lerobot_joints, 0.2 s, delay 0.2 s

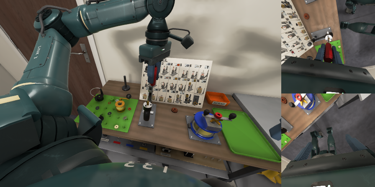R joints 131 45 -94 119 -52 98 -105, 317 -154 317, 0 0 -100, 0 -100 0, 110. L joints 125 51 -98 111 118 -100 -32, 380 204 290, 0 0 -100, -100 7 0, 23. Torso joints 332. Base. Head 37 40. Camera 97 51 481, 61 46 -64, 60 -80 0
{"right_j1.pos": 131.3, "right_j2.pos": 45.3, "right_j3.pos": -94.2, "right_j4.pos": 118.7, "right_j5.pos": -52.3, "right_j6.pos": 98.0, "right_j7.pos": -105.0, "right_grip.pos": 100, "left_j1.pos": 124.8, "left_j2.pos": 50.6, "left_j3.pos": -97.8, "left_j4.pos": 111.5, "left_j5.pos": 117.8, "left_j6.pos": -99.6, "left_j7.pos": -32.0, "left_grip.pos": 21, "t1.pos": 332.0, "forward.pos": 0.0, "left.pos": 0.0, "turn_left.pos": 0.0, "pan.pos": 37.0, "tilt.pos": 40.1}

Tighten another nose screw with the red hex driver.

{"right_j1.pos": 131.3, "right_j2.pos": 45.3, "right_j3.pos": -94.3, "right_j4.pos": 118.7, "right_j5.pos": -52.3, "right_j6.pos": 98.0, "right_j7.pos": -105.0, "right_grip.pos": 100, "left_j1.pos": 127.7, "left_j2.pos": 50.3, "left_j3.pos": -101.2, "left_j4.pos": 111.8, "left_j5.pos": 119.0, "left_j6.pos": -97.9, "left_j7.pos": -10.1, "left_grip.pos": 0, "t1.pos": 332.1, "forward.pos": 0.1, "left.pos": -0.2, "turn_left.pos": 0.0, "pan.pos": 36.9, "tilt.pos": 40.1}
